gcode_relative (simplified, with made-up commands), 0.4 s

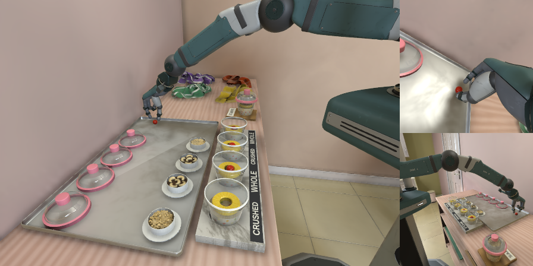R 607 544 39, 0 0 -100, 72 69 0, 16, tips 15 25 125, 15 69 126, 6 43 74. Base. Camera -215 596 375, 85 -25 -46, -30 -95 -2

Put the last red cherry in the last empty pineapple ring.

G91 G1 X-0.2 Y-0.2 Z-15.4
